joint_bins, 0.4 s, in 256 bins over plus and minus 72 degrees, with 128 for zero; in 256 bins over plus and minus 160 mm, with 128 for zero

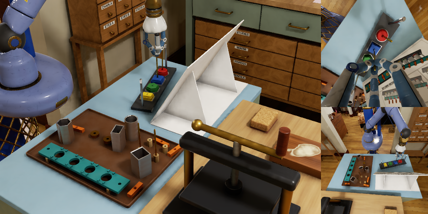R joints -73 41 -44 85 30 65 8, 435 364 947, 2 0 -100, 96 28 2, 0, tips 0 -7 146, 7 4 147, -9 4 146. Torso joints 505. Base. Camera 1264 -802 1660, -48 68 -56, 83 56 -3

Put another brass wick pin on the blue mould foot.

128 129 129 129 129 126 127 0 128 128 128 128 128 128 128 128 128 128 128 128 128
